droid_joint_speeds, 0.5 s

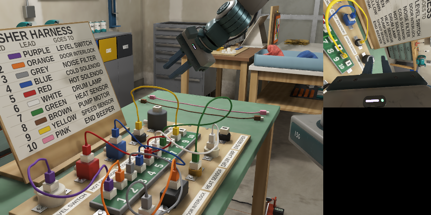R joints 6 7 7 129 87 -24 39, 559 -85 221, 65 -39 -66, 42 -54 73, 24. Torso joints 524. Base. Camera 672 871 417, -9 -95 -30, -100 9 0

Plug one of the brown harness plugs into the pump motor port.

[0.17, 0.09, -0.15, -0.10, -0.24, 0.28, -0.70, 0.78, 0.000, 0.000, 0.000, 0.000]
